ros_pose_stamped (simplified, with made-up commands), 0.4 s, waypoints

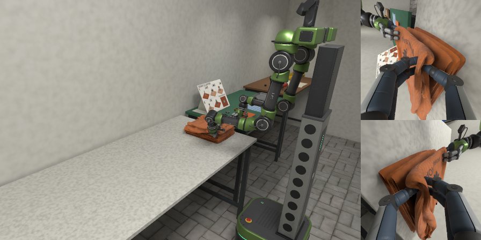R 497 -98 892, 12 87 -47, 7 47 88, 3, tips 0 -9 142, 12 11 145, -12 12 145. L 494 122 893, 18 -87 -47, -10 46 -88, 3, tips 0 10 142, 12 -10 145, -12 -10 145. Base. Camera -377 1723 1670, 57 -74 -36, -79 -62 3
right_pose: {position: {x: 0.4967, y: -0.0985, z: 0.8920}, orientation: {x: 0.061, y: 0.855, z: 0.513, w: 0.033}}
right_gripper: {position: 0.0031}
right_thumb: {thumb_x: 0.0000, thumb_y: -0.0086, thumb_z: 0.1419}
right_index: {index_x: 0.0115, index_y: 0.0110, index_z: 0.1449}
right_middle: {middle_x: -0.0115, middle_y: 0.0121, middle_z: 0.1453}
left_pose: {position: {x: 0.4938, y: 0.1224, z: 0.8929}, orientation: {x: -0.089, y: 0.852, z: -0.514, w: 0.052}}
left_gripper: {position: 0.0033}
left_thumb: {thumb_x: 0.0000, thumb_y: 0.0102, thumb_z: 0.1424}
left_index: {index_x: 0.0115, index_y: -0.0103, index_z: 0.1449}
left_middle: {middle_x: -0.0115, middle_y: -0.0101, middle_z: 0.1448}
base: {forward: 0.0000, left: 0.0000, turn_left: 0.000}

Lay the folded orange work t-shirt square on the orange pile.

right_pose: {position: {x: 0.4967, y: -0.0987, z: 0.8943}, orientation: {x: 0.061, y: 0.856, z: 0.513, w: 0.033}}
right_gripper: {position: 0.0000}
right_thumb: {thumb_x: 0.0000, thumb_y: 0.0163, thumb_z: 0.1269}
right_index: {index_x: 0.0115, index_y: -0.0108, index_z: 0.1341}
right_middle: {middle_x: -0.0115, middle_y: -0.0104, middle_z: 0.1343}
left_pose: {position: {x: 0.4938, y: 0.1227, z: 0.8952}, orientation: {x: -0.090, y: 0.852, z: -0.513, w: 0.050}}
left_gripper: {position: 0.0000}
left_thumb: {thumb_x: 0.0000, thumb_y: -0.0147, thumb_z: 0.1275}
left_index: {index_x: 0.0115, index_y: 0.0115, index_z: 0.1339}
left_middle: {middle_x: -0.0115, middle_y: 0.0109, middle_z: 0.1338}
base: {forward: 0.0000, left: 0.0001, turn_left: 0.000}
